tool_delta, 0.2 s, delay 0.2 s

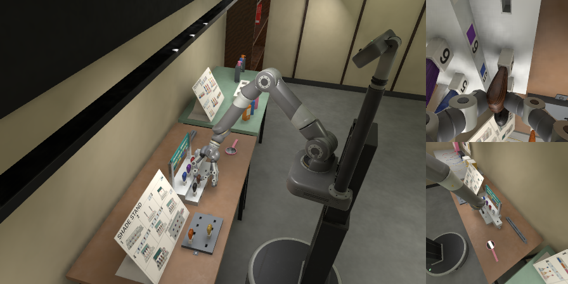R -42 1141 1283, -41 76 -50, 89 22 -40, 14, tips 0 -20 175, 30 94 176, 0 17 178, -30 95 176. Base. Camera 2100, 2 58 81, 100 -3 0

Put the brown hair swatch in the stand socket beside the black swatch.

R501500501500500500504t500498500i500500500m500502500r500500500 B500500500
